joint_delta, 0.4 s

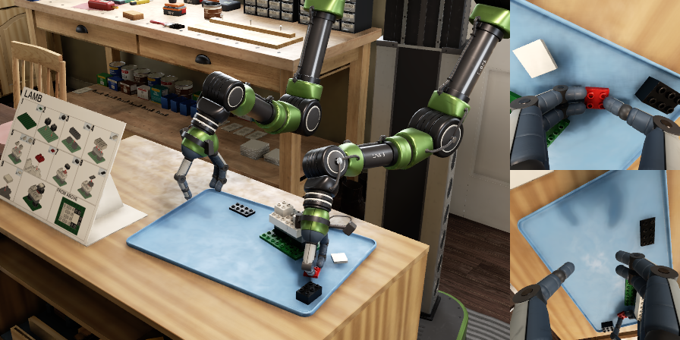R joints 10 16 107 -10 -84 -167, 585 -332 119, 0 0 -100, -90 43 0, 59, tips 0 -39 145, 12 37 146, -12 38 146. L joints -29 25 73 -28 -64 -137, 637 -29 8, 6 1 -100, 99 16 6, 21, tips 0 19 129, 12 -19 131, -12 -19 131. Torso joints 619. Base. Camera 1760 396 827, -81 -40 -43, -45 90 -1

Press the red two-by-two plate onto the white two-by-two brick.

R500500500500500500501t500500500i500500500m500500500 L498501537507466482485t500496498i500502499m500503499 B500500500
